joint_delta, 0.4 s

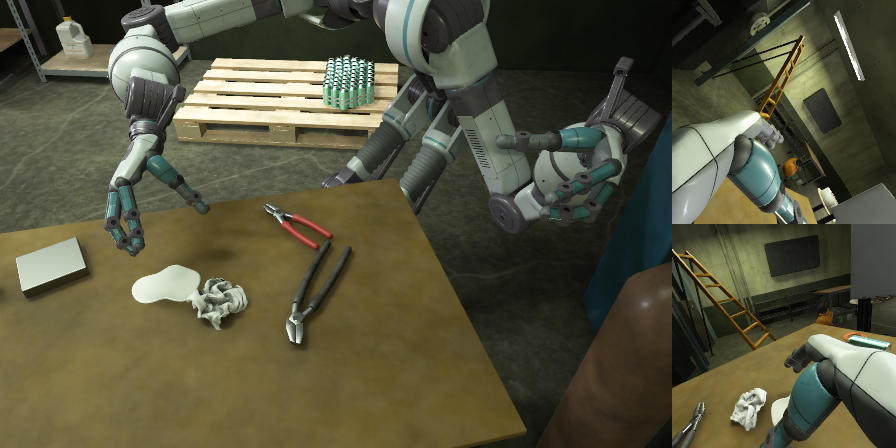R joints 113 27 -82 101 54 -38 84, 782 212 108, -10 71 -70, 96 24 11, 119, tips 22 -13 152, 30 128 154, 6 130 155. L joints 23 25 81 133 79 -69 71, 402 639 282, 88 -47 -1, -47 -88 3, 119, tips 21 13 152, 30 -130 154, 6 -130 154. Torso joints 280. Camera 951 915 675, -46 -60 -66, -78 62 -2

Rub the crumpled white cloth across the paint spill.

R489453494471458497530500t500500501i500502500m500500500 L500501500501500500502500 T499
